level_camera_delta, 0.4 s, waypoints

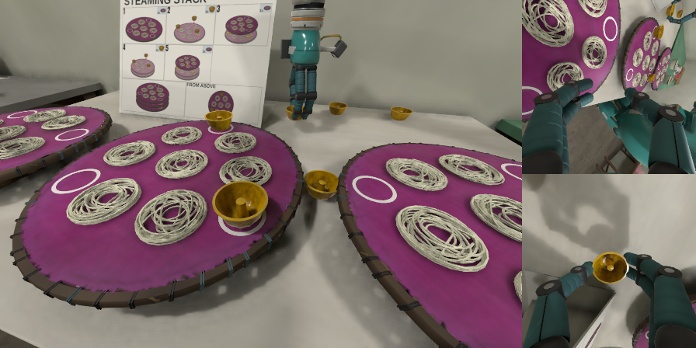R 85 148 443, 0 100 0, 10 0 -99, 40, tips 0 -29 146, 12 28 147, -12 29 147. L -439 53 214, 71 71 1, 71 -71 -1, 45, tips 0 31 146, 12 -30 147, -12 -30 147. Base. Head 0 38. Camera 974, 0 62 79, 100 0 0

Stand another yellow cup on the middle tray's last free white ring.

R436448427500501500483t500504499i500497499m500496499 L500500500500500500501t500500500i500500500m500500500 B500500500
